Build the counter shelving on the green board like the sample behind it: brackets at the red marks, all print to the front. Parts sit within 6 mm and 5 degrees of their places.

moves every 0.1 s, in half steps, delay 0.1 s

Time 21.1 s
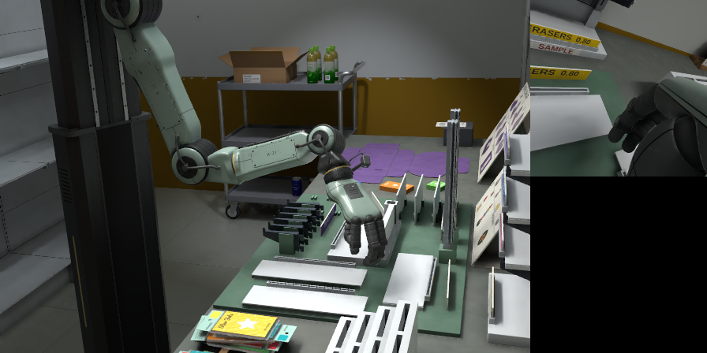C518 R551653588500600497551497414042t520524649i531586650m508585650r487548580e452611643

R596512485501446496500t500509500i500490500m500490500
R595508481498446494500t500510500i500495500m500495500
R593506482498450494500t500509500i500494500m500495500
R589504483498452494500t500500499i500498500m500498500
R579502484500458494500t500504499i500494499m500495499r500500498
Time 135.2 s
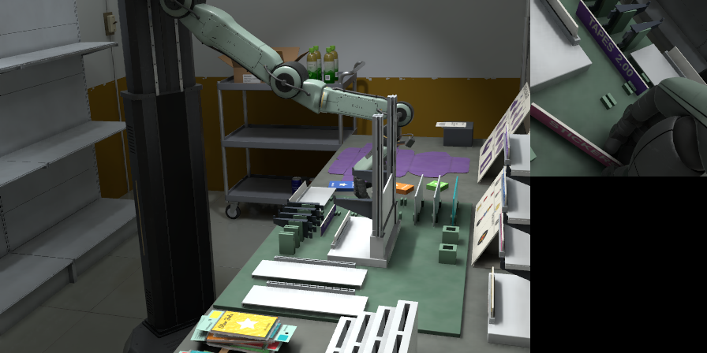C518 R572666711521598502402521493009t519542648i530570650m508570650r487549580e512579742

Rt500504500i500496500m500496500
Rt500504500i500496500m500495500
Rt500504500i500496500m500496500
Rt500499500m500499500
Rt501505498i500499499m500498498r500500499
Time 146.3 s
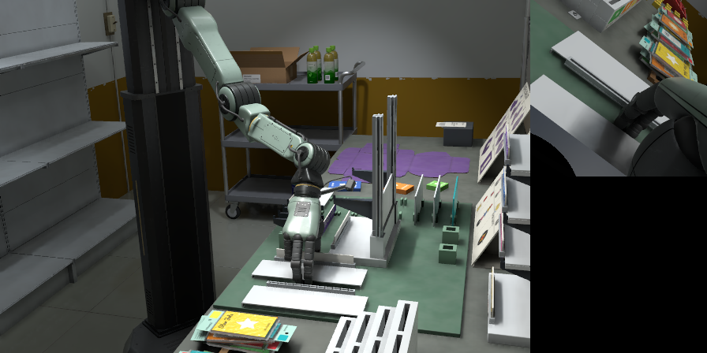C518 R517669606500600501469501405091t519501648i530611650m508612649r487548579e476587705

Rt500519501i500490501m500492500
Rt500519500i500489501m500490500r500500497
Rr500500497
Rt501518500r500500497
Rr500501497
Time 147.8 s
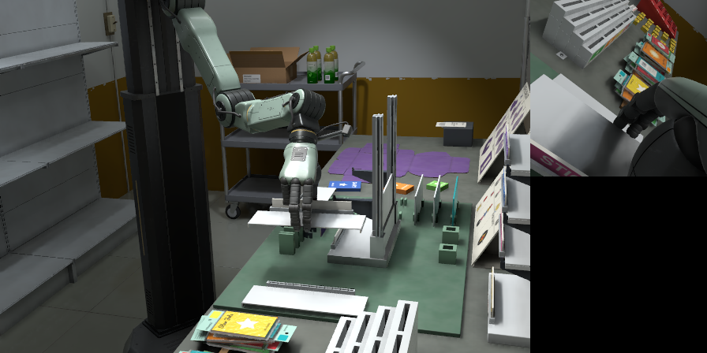C518 R516628610501600501477501403089t519503649i531611650m508611650r486552568e473593709

R494426552500474500500
R495446569501466502500
R495464582503458501500
R494480590503452501500
R494492597502450499500
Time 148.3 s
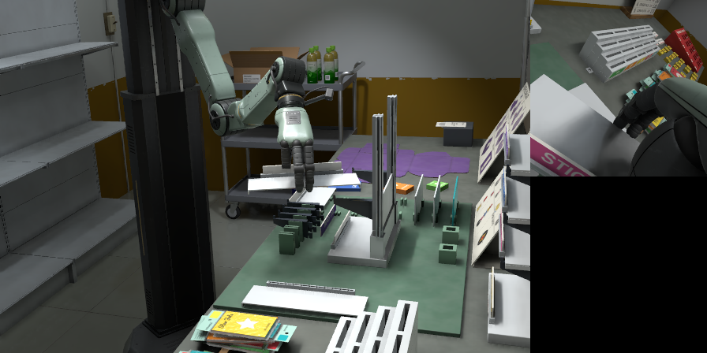C518 R515617632500600501515501401089t519503649i531611650m508611650r486552568e466603720

R496502596502450499500
R504504589503448501500
R517504577503448501500
R532508559502448499500
R547510539502448499500
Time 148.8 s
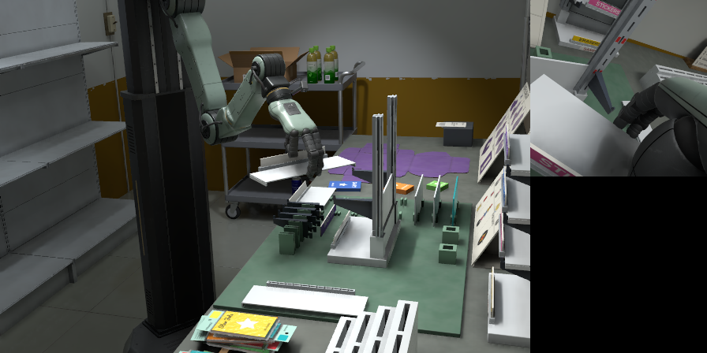C518 R518618652499600500556501417089t519503649i531611650m508611650r486552568e458611732

R562512522502448499500
R574512507502450499500
R582512494502454499500
R580512486502458499500
R571510485499464498500
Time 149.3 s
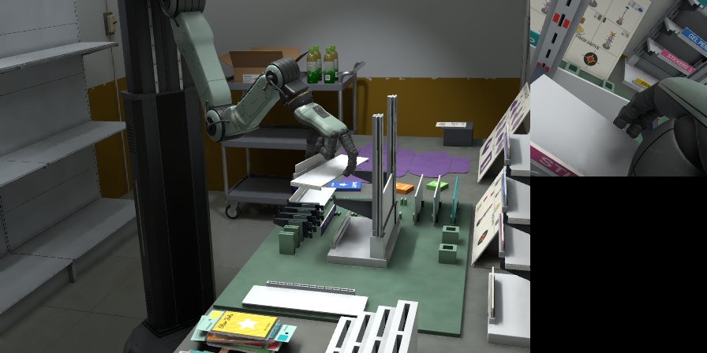C518 R538622653498600501587502451089t519503649i531611650m508611650r486552568e466605724

R561508486499470498500
R547506491499476498500
R535504492499482498500t502519500i498490500
R525504494499490498500
R516504497
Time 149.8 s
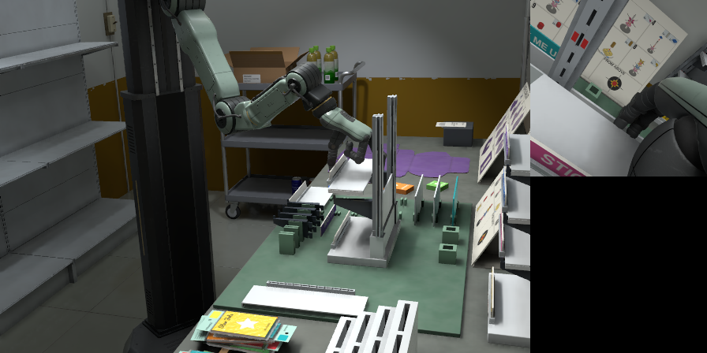C518 R550624651498600500595502470089t520503649i530611650m508611650r486552568e472599718

hold
hold
hold
R505508496498498501500
R513516494496498501500
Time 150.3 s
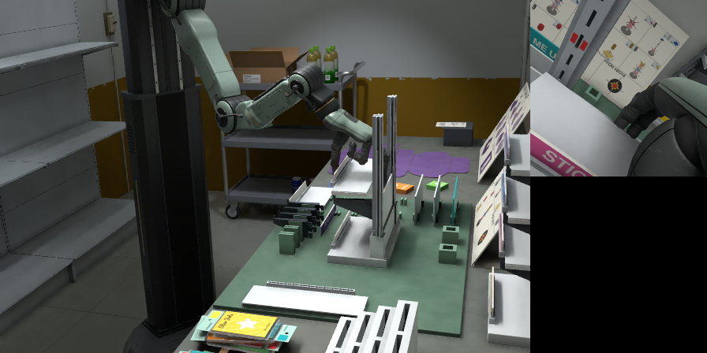C518 R551625650499600499596501470089t520503649i530611650m508611650r486552568e473599718

R511518496496498501500t500519500m501491500
R506518498
R501516497499500498500
R499512498
R498506501499500498500
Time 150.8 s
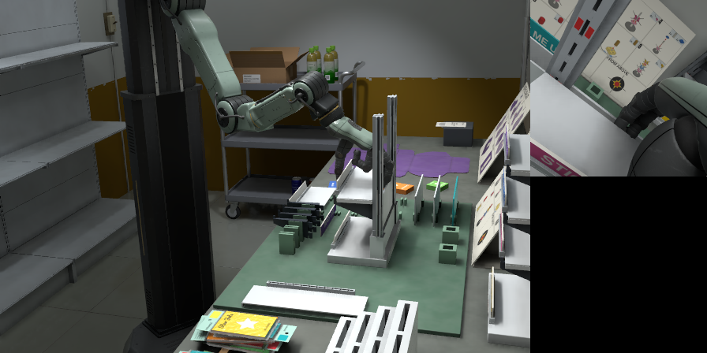C518 R553630649499600498596500471089t520503649i530611650m509611650r486552568e473599719

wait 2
Rt499514501i500492501m500493500
R500500500t500505500i500497500m500498500
Rt501500500i500501500m500501500
Rt501500500
Rt500500501i500501500m500501500
Rt499500500i500501500m500502500
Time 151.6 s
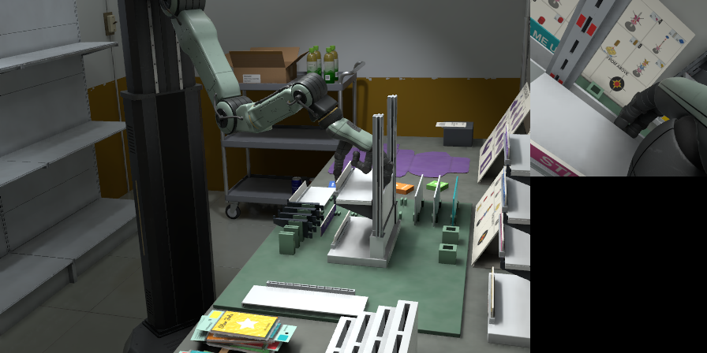C518 R552630649499600498596500471093t520500649i530612649m509612650r486552568e472599719

Rt500499500i500502500m500503500
Ri499503500m500504500
R502496499t500499500
R500474500m500503500
R500448500i500502500
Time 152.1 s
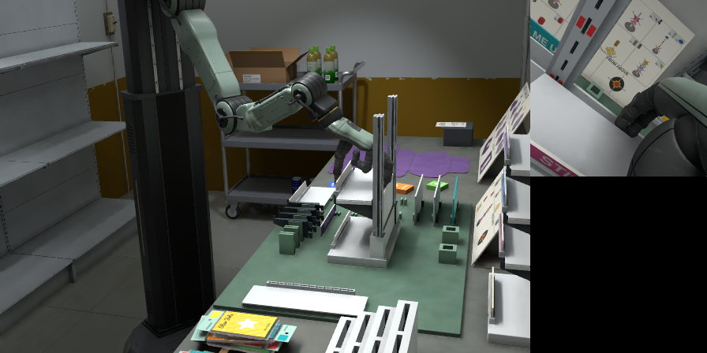C518 R553627649499600498596500471097t520499649i529615650m509615650r486552568e473599718

R498428501i501500500m500499500
R498414501t499502500i501497500r500496512
R508404497t499506500i501493500m500495500
R518402496t500509500i501491500m500492500
R527400498t500510500i500490500m500490500
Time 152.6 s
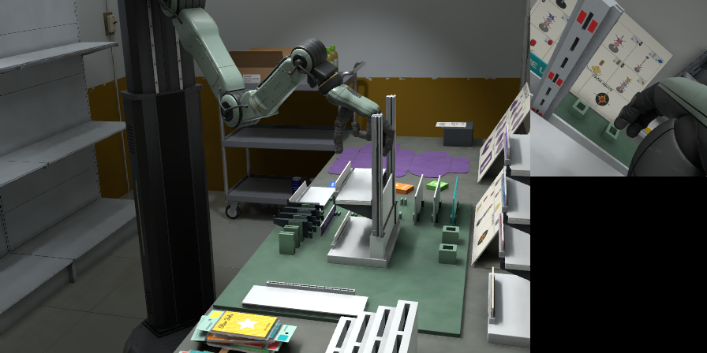C518 R554603649500600497596500471086t519504649i531608650m509610650r487548579e479591712

R532398500t500511500i500489500m500489500
R538402513t500511500i500489500m500489500
R545412529502502499500t500510500i500489500m500489500
R551432553t500510500i500489500m500489500
R554452573t500509500i500489500m500489500
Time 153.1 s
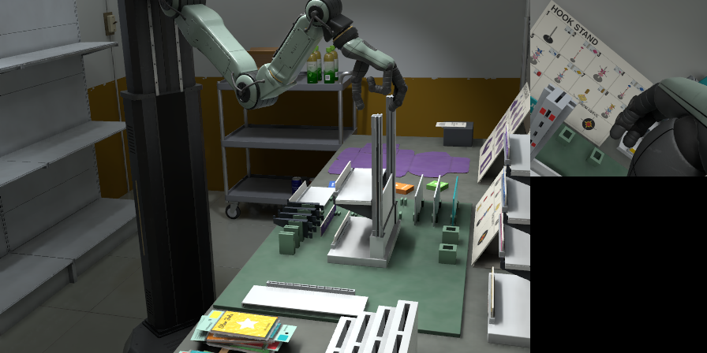C518 R567577657500600498595500470049t519522649i531589650m508591650r487548580e491578707

R556474587t500509500i500489500m500489500
R556490593t500509500i500490500m500489500
R554506592t500510500i500489500m500489500
R552520588t500510500i500496500m500495500
R550540580502500499500t500506500i500496500m500495500
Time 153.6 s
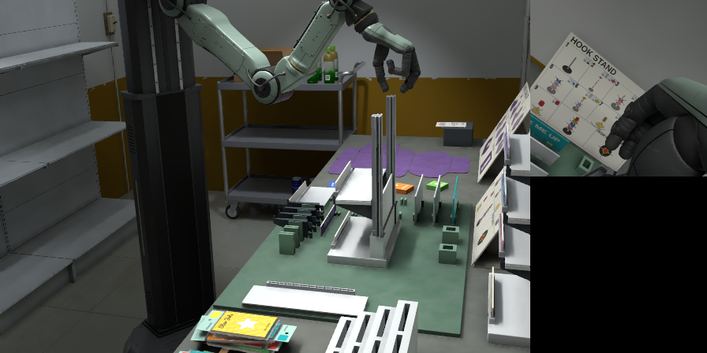C518 R581577680499600498595500470022t520535649i531575650m508576650r487548580e501580720

R547560571t500504500i500497500m500496500
R539580554t500501500i500499500m500499500
R533592537t500507498i500497499m499497498r500500499
R527600525t500501500i500501500m500499500r500501500
R523604520t500505498i500498499m500497499r500500499
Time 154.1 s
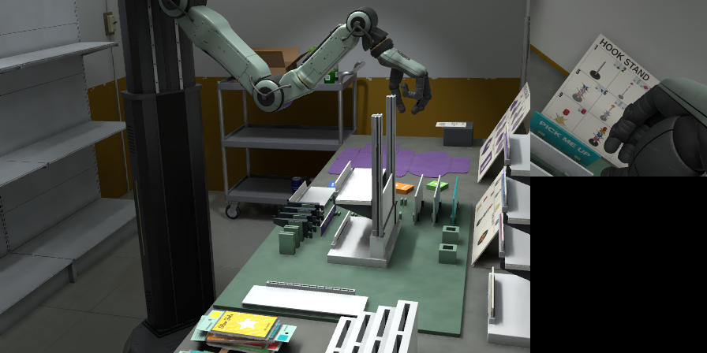C518 R592599694499600499595500470012t520541648i531572649m508572649r486548579e499589733

R523606518t501509498i499496499m500495499r500500497
R523604518501500497500t501512496i499494498m499494497
R520600516m500496498r500500496
R520592515t499491503i501505502m500504502r500500503
R517582513i501505502
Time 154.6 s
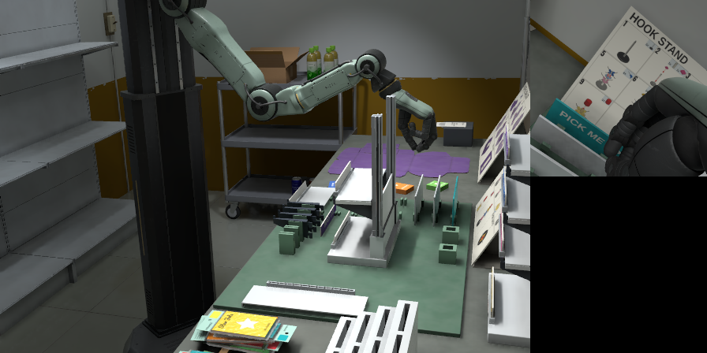C518 R598627699499600500595501470000t520550646i530569648m508568648r487548576e494596739

R514570510499502498500
R508558506
R505546503
R502532499
R499518498
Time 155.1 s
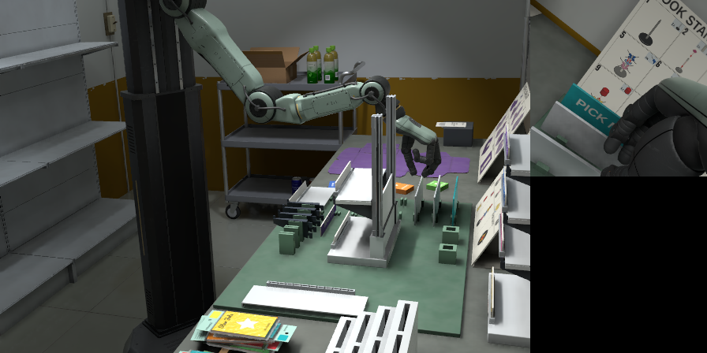C518 R601642701500600500595500469013t520540649i531572650m508572650r486548580e493597741

R497508499
R500502500
hold
hold
R500514500
R498530501
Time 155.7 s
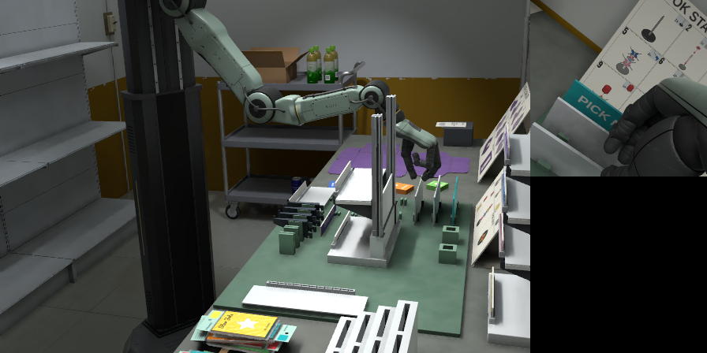C518 R601644701500600500595500469013t520540649i531572650m508572650r486548580e493597741

R498534501
R499530498
R499522498
R500514500t500503500i500499500m500498500
R500508500t500506500i500496500m500495500
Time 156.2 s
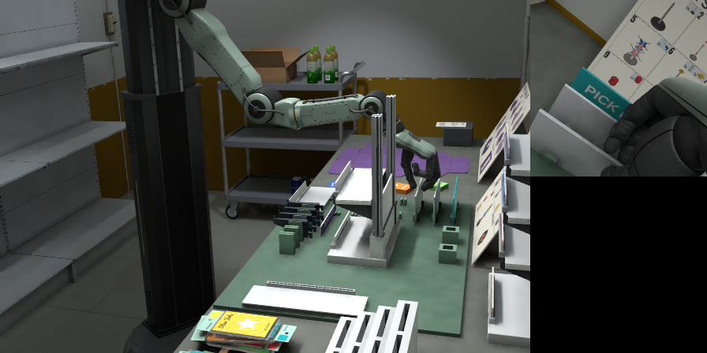C518 R601652700500600500595500469013t520540649i531572650m508572650r486548580e492598741

Rt500506500
Rt500506500i500496500m500495500
R500500500t500505500i500496500m500495500
Rt500500499i500496500m500500499
Rt500500499i500495500m500500499
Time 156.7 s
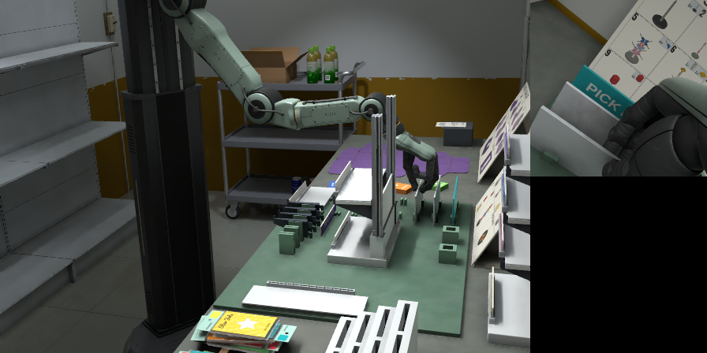C518 R601652700500600500595500469001t520546650i531567650m508566651r486548580e492598741

Rt500507498i499499500m500497499
Rt501514496i499498498m500494498r500500497
Rt502519494i498495497m500492497r500500496
Rt502518494i499493497m499491496
R500496500r500500497
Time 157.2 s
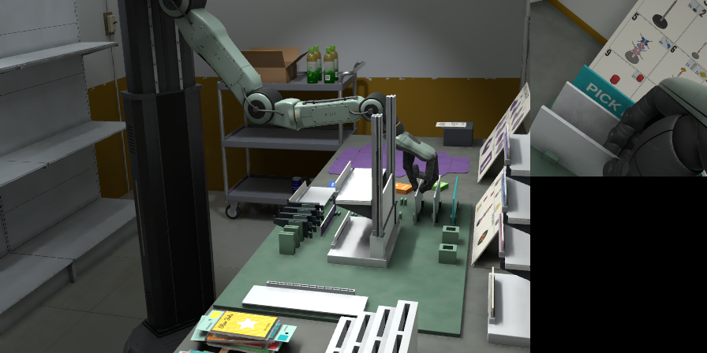C518 R601653701500600500595500469000t520548649i530566650m509566650r486548576e492598741

R500476500r500500497
R500450500r500500497
R496428495r500501497
R492414490r500501497
R489406480
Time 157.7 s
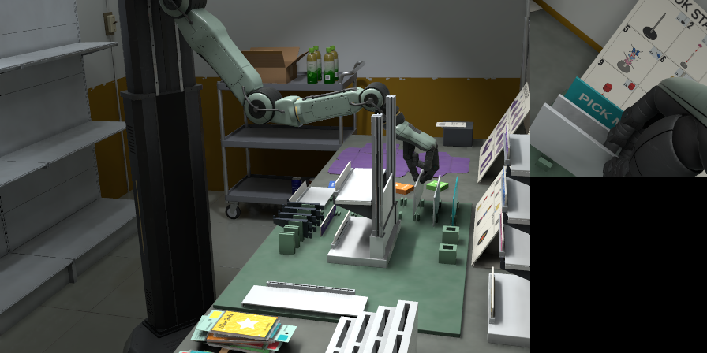C518 R600640700501600499595499469000t520548649i531566650m508566650r486549572e493597740

R484404472r500501497
R480404466
R480402465
R480402465r500502499
R480404466
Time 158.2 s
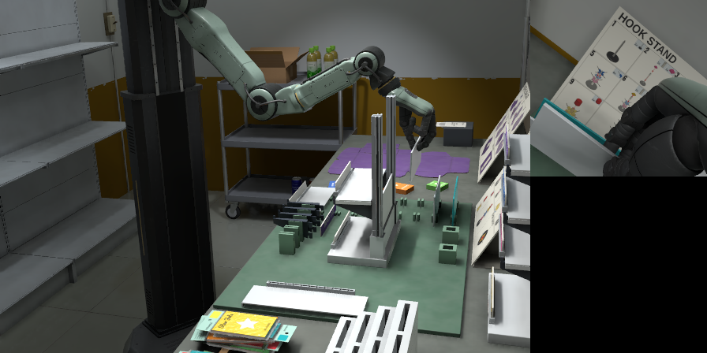C518 R595614692501600499595499469000t520548649i531566650m508566650r486550568e496592733

R480404466501498502500
R482402466
R482402464501500502500
R480402466
R480404466
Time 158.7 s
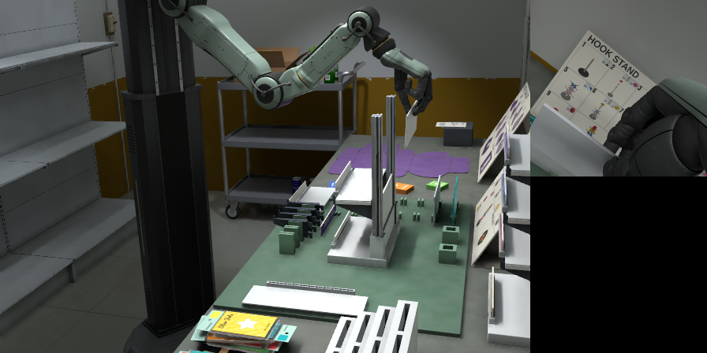C518 R589584681500600500595500470000t520548649i531566650m508566650r486552568e502580723

R480404465t501516495m499490495
R476408459
R472414454
R465430440
R458446430
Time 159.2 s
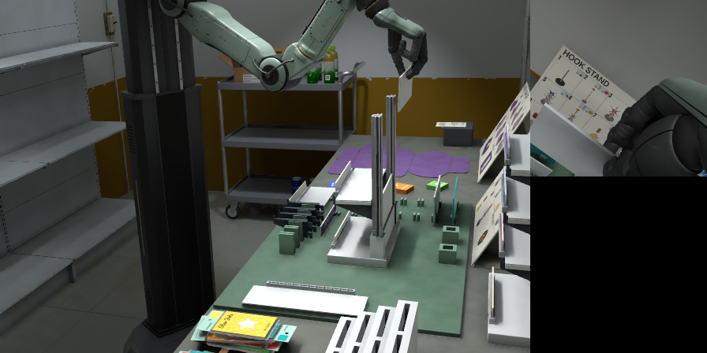C518 R583562671500600500595500470000t520548649i531566650m507566650r486552568e505565711

R454468425
R456486426
R462496435
R467498444
R474498454
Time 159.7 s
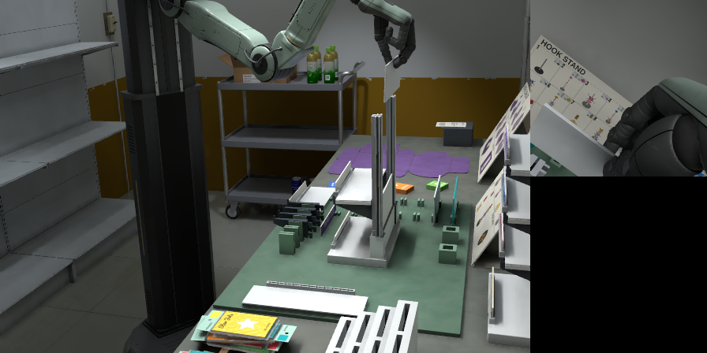C518 R571556651500600500595500470000t520548649i531567650m507566650r486552568e498559699

R480500466
R487508481
R496512493
R500510500
hold
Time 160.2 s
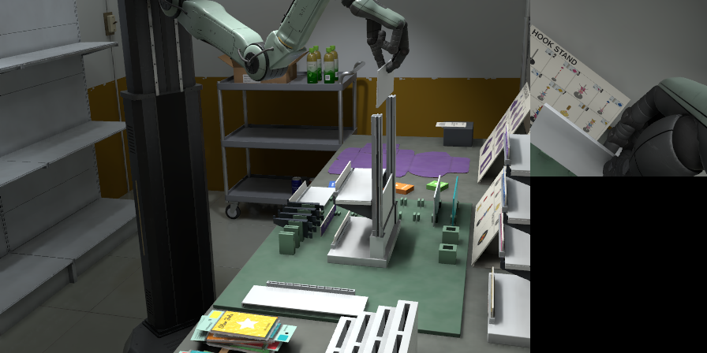C518 R567558645500600500595500470000t520548649i531567650m507566650r486552568e496559697

hold
hold
R498506501499496498500
R496512501497492497500
R496516501497494497500
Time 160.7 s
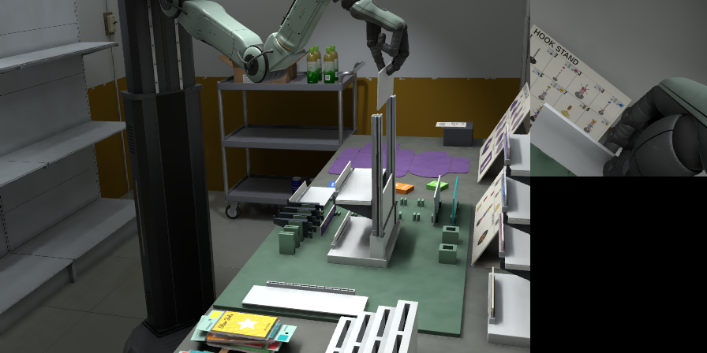C518 R567560645501600499596499473000t520548649i531567650m507566650r486552568e495561697

R498516501
R500518500
R502516499
R500516500
R500516500
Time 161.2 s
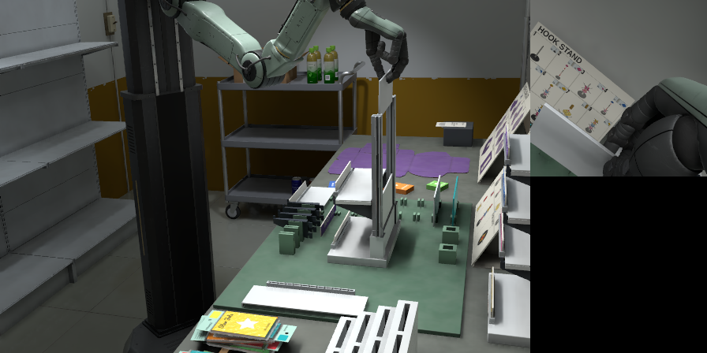C518 R567564645502600498596498474000t520548649i531567650m507566650r486552568e494564698

hold
hold
hold
R498518501
R500538500
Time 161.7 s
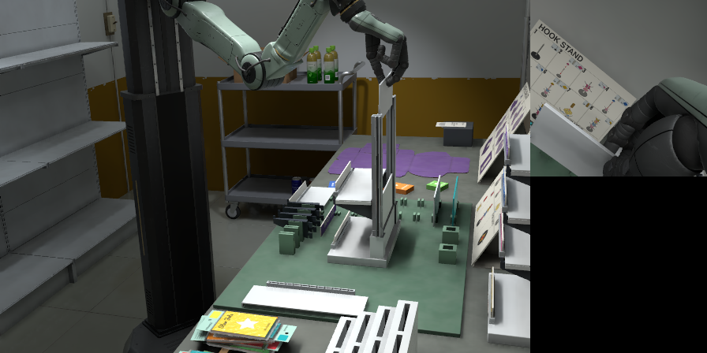C518 R567567645502600498596498474000t520548649i531567650m507566650r486552568e493566699

R500562500
R500578500
R500588500t501515495i498492497m500489494
R502588499
R501588502
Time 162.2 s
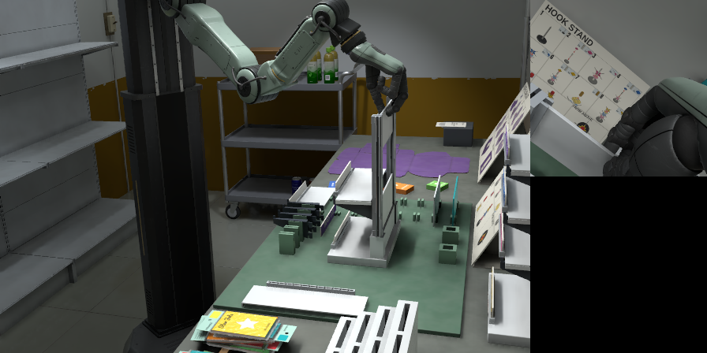C518 R567588645501600498596498474000t520548649i531566650m508565650r486552568e488577704

R501582502
R500572500
R500562500
R500550500
R500538500
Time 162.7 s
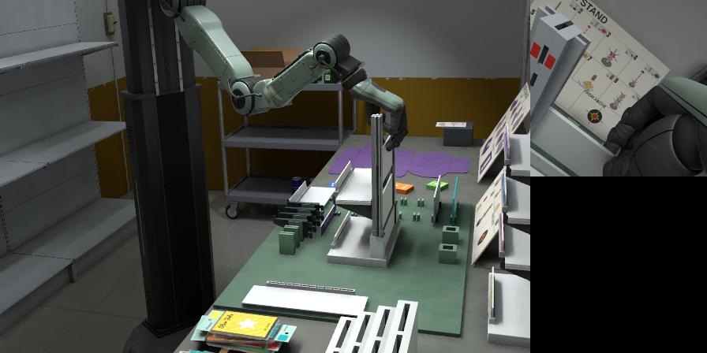C518 R567608645501600498596498474000t520548649i531566650m509565650r486552568e485585709

R500524500
R500516500
hold
hold
R500500500t501512496i499494498m499492496
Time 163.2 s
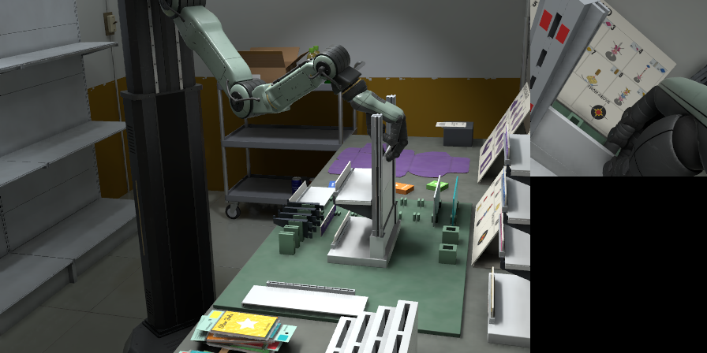C518 R567612645502600498596498474002t520546650i531568650m509566650r486552568e484586710

Rt500504499i500498499m500497499
Rt500499500i500501500m500501500
hold
Ri500501500
Rt500499500i500501500m500501500
Rt500497500i500503500m500503500
Rt500492499i500506500m500507499r500498503
Rt500493499m500506500r500497507
Rt500496499i500503500m500503500r500497508
R500496500i500499500r500499507
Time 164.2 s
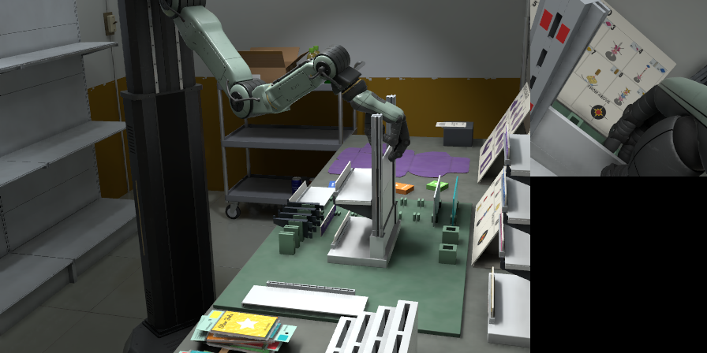C518 R567612645502600498596498474015t520539649i531574650m509573650r487549573e484586710

R500474500t500501500r500500505
R500448500r500500503
R494426502500504500500
R485418505502510499500
R467434509503522497500r500500501
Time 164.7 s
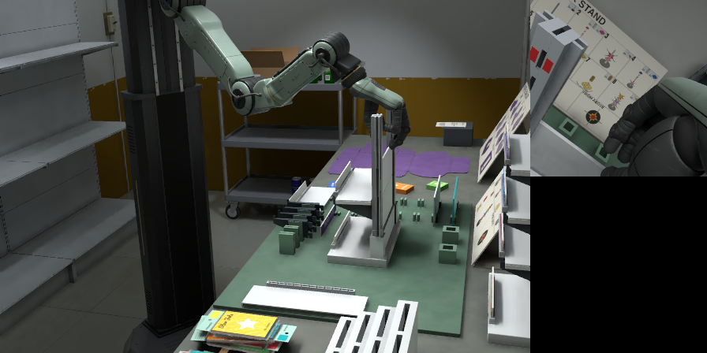C518 R567599645502600498596497471014t520540649i531572650m509573650r487549579e486583707

R447464513503534497500
R434504516504542494500m499500500
R426538518506548494500
R424562519506552494500
R424574519504554494500
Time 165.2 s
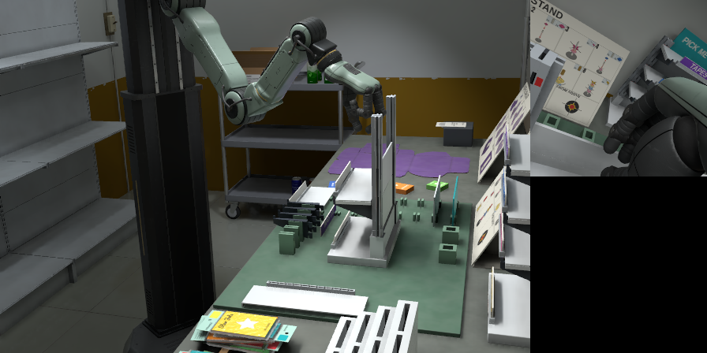C518 R551597649508600500578494438014t520540649i531572650m508573650r487549580e475598718

R423580521504552494500
R421580522506552494500
R420580520506552494500
R422582519505552496500
R423582521505554496500
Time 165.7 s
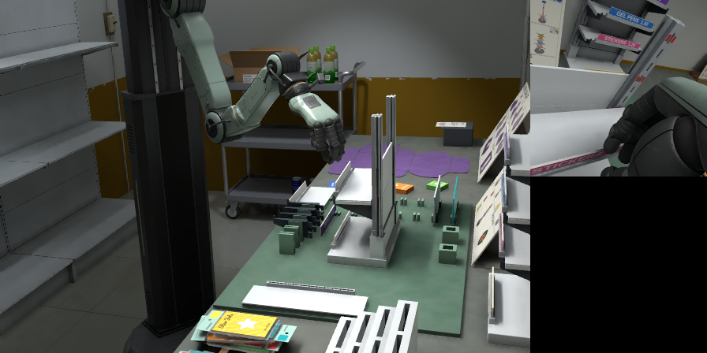C518 R529618655515599499538494408014t520540649i531572650m508573650r487549580e458613739

R425580523504554494500
R427576520504550494500
R428572519504546494500
R438564516503542497500
R447554513503536497500
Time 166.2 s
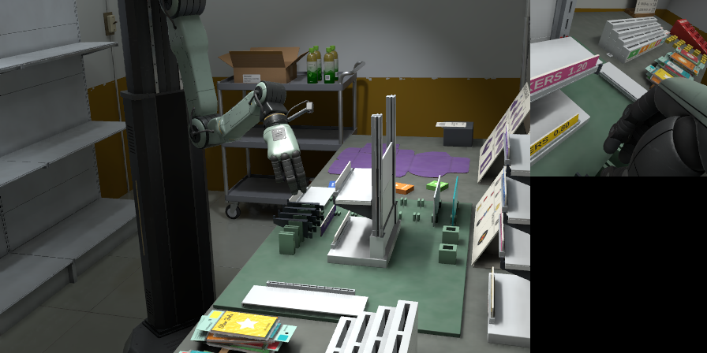C518 R510639661521598495491497400014t520540649i531572650m508573650r487549580e445619755

R460544511503528497500
R470534510502522499500
R481526506503512501500
R492520503500504500500
R500510500500502500500
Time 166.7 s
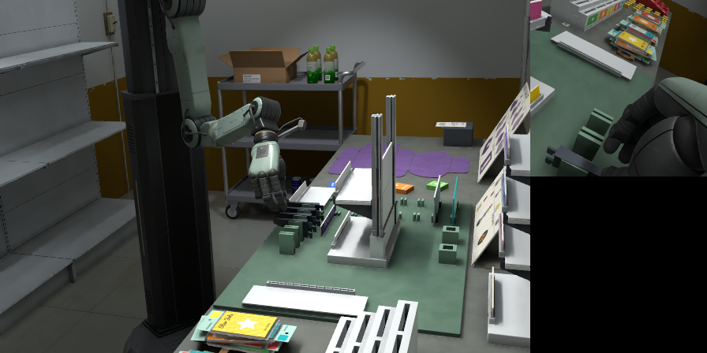C518 R501649663522597493470500405014t520540649i531572650m508573650r487549580e440619760

R500502500
hold
R500500500
R500504500
R500518500
